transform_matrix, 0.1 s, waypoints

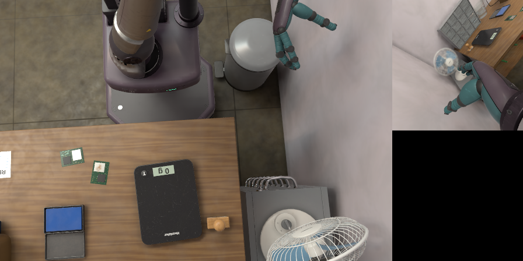R 140 429 529, 68 69 -23, 66 -72 -20, 96, tips 15 -12 123, 21 106 124, 4 106 125, -13 107 122, -28 104 102. Camera 422 146 1250, -14 1 -99, 6 100 0
matrix: 0.306 0.662 0.684 0.140 0.018 -0.723 0.691 0.429 0.952 -0.199 -0.233 0.529; gripper: 0.096; thumb: 0.015 -0.012 0.123; index: 0.021 0.106 0.124; middle: 0.004 0.106 0.125; ring: -0.013 0.107 0.122; little: -0.028 0.104 0.102

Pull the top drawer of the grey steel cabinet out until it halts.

matrix: 0.306 0.662 0.684 0.143 0.018 -0.723 0.691 0.430 0.952 -0.199 -0.233 0.523; thumb: 0.015 -0.008 0.124; index: 0.021 0.104 0.125
